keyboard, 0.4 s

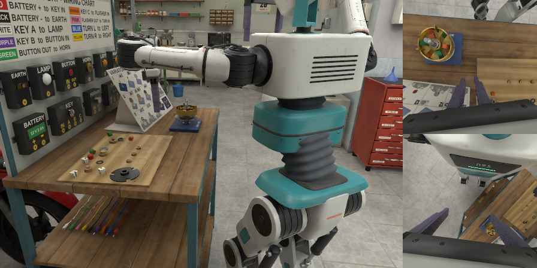R 230 42 1139, 0 100 0, -91 0 -42, 128. L -181 329 1157, 7 100 -5, 8 -5 -100, 26. Base. Camera 1264, 0 36 93, 100 -1 0

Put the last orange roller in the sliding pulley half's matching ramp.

L> a57 f30 s65 i2 e3 j3
